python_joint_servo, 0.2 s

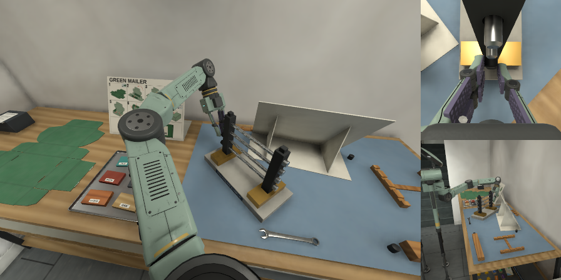R joints -35 102 91 60 50 109 -68, 770 -24 150, -42 -31 -85, -60 80 0, 19. Torso joints 603. Base. Camera 240 3 561, 75 3 -66, 3 -100 0
arm.servo_j([-0.610, 1.788, 1.585, 1.041, 0.869, 1.907, -1.189])
arm.gripper.move(0.019)
torso.move(0.603)
base.move(0.000, 0.000, 0.000)

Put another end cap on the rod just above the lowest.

arm.servo_j([-0.611, 1.788, 1.584, 1.048, 0.866, 1.904, -1.195])
arm.gripper.move(0.000)
